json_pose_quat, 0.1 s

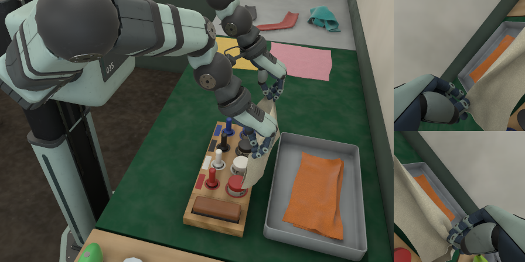R 502 -122 191, 0 0 -100, 100 1 0, 0, tips 16 38 104, 18 49 106, 4 35 102, -11 38 102. L 500 72 193, -1 0 -100, -100 -2 1, 0, tips 19 -44 100, 18 -53 106, 4 -33 102, -11 -38 102. Base. Camera 529 -641 681, -22 72 -66, 96 29 -1
{"right": {"position": [0.502, -0.122, 0.191], "rotation": [0.001, 0.702, 0.712, 0.000], "gripper": 0.000, "thumb": [0.016, 0.038, 0.104], "index": [0.018, 0.049, 0.106], "middle": [0.004, 0.035, 0.102], "ring": [-0.011, 0.038, 0.102]}, "left": {"position": [0.500, 0.072, 0.193], "rotation": [0.003, 0.716, -0.699, -0.001], "gripper": 0.000, "thumb": [0.019, -0.044, 0.100], "index": [0.018, -0.053, 0.106], "middle": [0.004, -0.033, 0.102], "ring": [-0.011, -0.038, 0.102]}, "base": [0.000, 0.000, 0.000]}

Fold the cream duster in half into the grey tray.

{"right": {"position": [0.501, -0.119, 0.191], "rotation": [0.002, 0.702, 0.712, 0.000], "thumb": [0.015, 0.052, 0.098], "index": [0.017, 0.034, 0.101], "middle": [0.004, 0.036, 0.103]}, "left": {"position": [0.499, 0.075, 0.193], "thumb": [0.014, -0.048, 0.098], "index": [0.018, -0.041, 0.102]}, "base": [0.000, 0.001, 0.000]}
